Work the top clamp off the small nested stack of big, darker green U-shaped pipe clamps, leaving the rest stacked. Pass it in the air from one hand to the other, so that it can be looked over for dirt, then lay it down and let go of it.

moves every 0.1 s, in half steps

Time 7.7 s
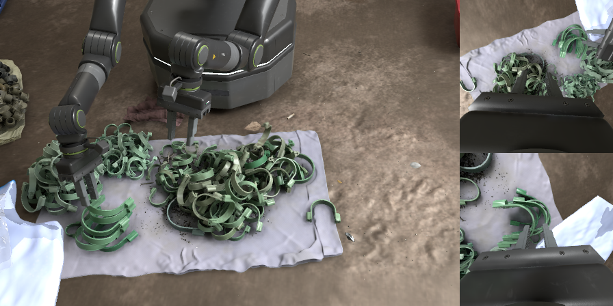C547 R400729424509591460466465413026e402679519 L461690437482595474409494540038e499676506

hold
hold
hold
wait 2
R506508499499500494500
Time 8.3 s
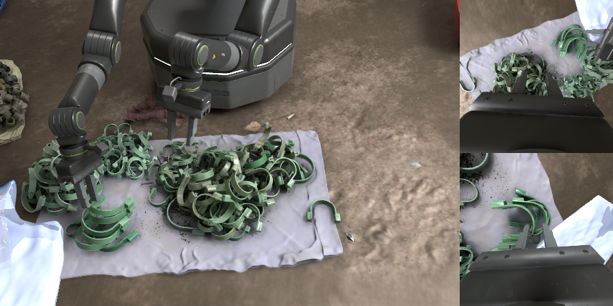C547 R400730424510591459465464413026e402678519 L461690437482595474409493540038e499676506

R512520498497498490500
R510526493496498493500
R504526491498498496500
R502514495
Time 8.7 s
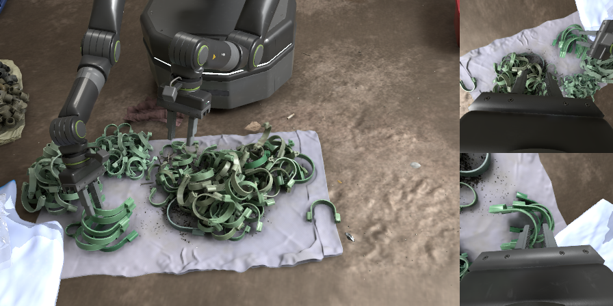C547 R402736422515590458464465413026e402677518 L461690437482595474409493540038e499676506

hold
hold
R501498502500500500497
hold
hold
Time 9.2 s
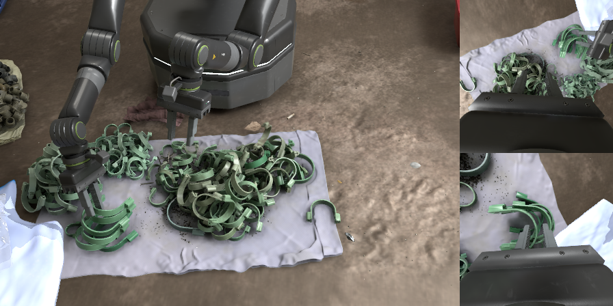C547 R402736422515589458464465413023e402676517 L461690437482595474409493540038e499676506

R501496502500500500497
hold
R501498502500500500497
hold
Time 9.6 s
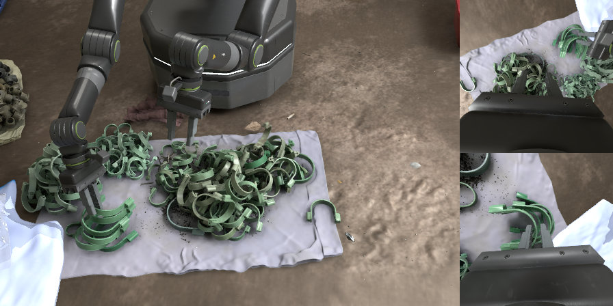C547 R402736422515590458464465413017e402676517 L461690437482595474409493540038e499676506

R500498500500500500497
R500496500
R501496502500500500497
hold
